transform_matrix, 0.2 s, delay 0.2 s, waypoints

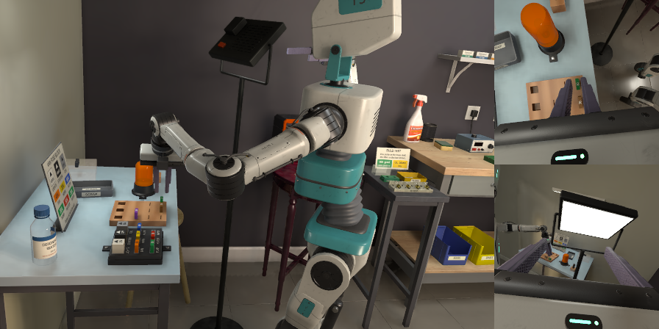R 294 -347 504, 59 81 -7, 81 -58 8, 128. L 514 267 78, 22 -35 -91, -84 -54 0, 20. Base. Camera -163 1311 597, 34 -89 -32, -92 -39 10
right matrix: -0.025 0.811 0.585 0.294 0.104 -0.580 0.808 -0.347 0.994 0.081 -0.070 0.504; gripper: 0.128
left matrix: 0.494 -0.841 0.222 0.514 -0.765 -0.542 -0.348 0.267 0.413 0.002 -0.911 0.078; gripper: 0.020
base: 0.000 0.000 0.000

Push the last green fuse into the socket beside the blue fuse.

right matrix: -0.025 0.811 0.585 0.293 0.104 -0.580 0.808 -0.346 0.994 0.081 -0.070 0.504
left matrix: 0.499 -0.838 0.221 0.517 -0.767 -0.545 -0.337 0.264 0.403 -0.002 -0.915 0.068
